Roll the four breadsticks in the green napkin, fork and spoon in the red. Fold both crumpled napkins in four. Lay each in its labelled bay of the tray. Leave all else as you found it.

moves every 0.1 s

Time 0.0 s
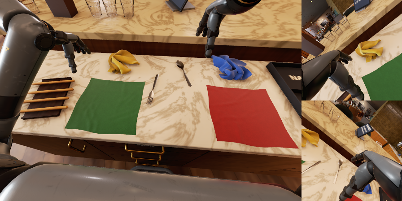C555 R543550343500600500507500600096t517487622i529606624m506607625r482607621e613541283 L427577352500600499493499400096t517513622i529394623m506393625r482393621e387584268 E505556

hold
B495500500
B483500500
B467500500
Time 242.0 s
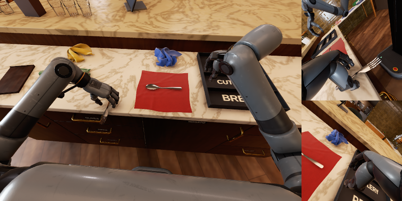C555 R564589350500600500506500600041t517518624i526575624m506575624r485575621e605594264 L448619326500600500400500508048t517485624i526421625m506421625r485421621e388590254 E505556

L498499490500499498500
L497499483500498496500
L496500478500498494500
L496500476499498493500
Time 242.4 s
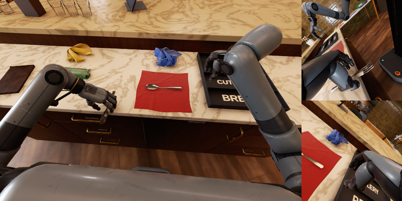C555 R564589350500600500506500600041t517518624i526575624m506575624r485575621e605594264 L447619318507600500400507505048t517485624i526421625m506421625r485421621e387591245 E505556

L496500478499498492500
L497501483499499491500
L497501488499499490500
L497503493499498489500
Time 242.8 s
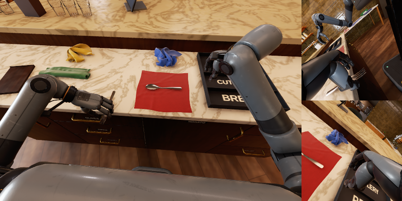C555 R564589350500600500506500600041t517518624i526575624m506575624r485575621e605594265 L446619312522598500402522503048t517485624i526421625m506421625r485421621e389594234 E505556

L497504495499498488500
L497506496499498487500
L497507497500498486500
L497508497500498486500
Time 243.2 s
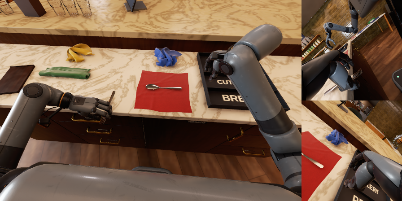C555 R564589350500600500506500600041t517518624i526575624m506575624r485575621e605594264 L445621310541591501409541500048t517485624i526421625m506421625r485421621e394598227 E505556

L497508498500498486500
L497507498499498486500
L498505499499498486500
L498504500500499486500
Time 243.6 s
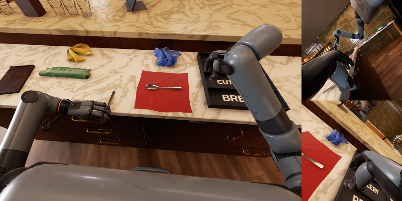C555 R564589350500600500506500600041t517518624i526575624m506575624r485575621e605594264 L445623309559580502420560497048t517485624i526421625m506421625r485421621e399602224 E505556

L498504500501499486500
L498504500501499486500
L498504500500499487500
L498503500500499488500
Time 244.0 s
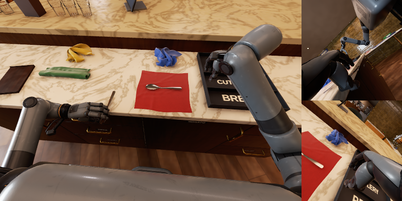C555 R564589350500600500506500600041t517518624i526575624m506575624r485575621e605594264 L445624310575567504434575497048t517485624i526421625m506421625r485421621e404606224 E505556

L498503500500499488500
L499502500500500491500
L499501500500500494500
L499500500500500497500
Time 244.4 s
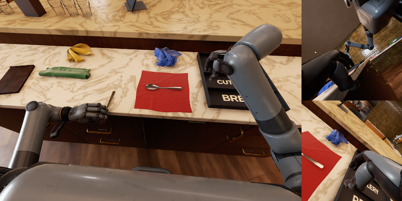C555 R564589350500600500506500600041t517518624i526575624m506575624r485575621e605594264 L444624310582557505443582496048t517485624i526421625m506421625r485421621e407608225 E505556

L500500500
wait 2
L500499500t500497500i500503500m500503500r500503500
L500498500t500494500i500505500m500505500r500505500
Lm500505500
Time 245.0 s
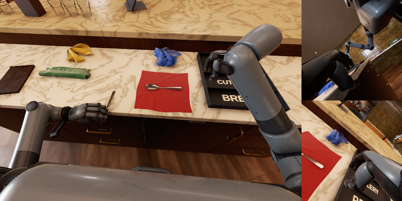C555 R564589350500600500506500600041t517518624i526575624m506575624r485575621e605594264 L444624310582557505443582497043t517483624i526423625m506424625r485423621e407608225 E505556

Lt500495500i500505500m500505500r500505500
Lt500496500i500505500m500505500r500505500
Lt500496500i500505500m500505500r500505500
Lt500495500i500505500m500505500r500505500
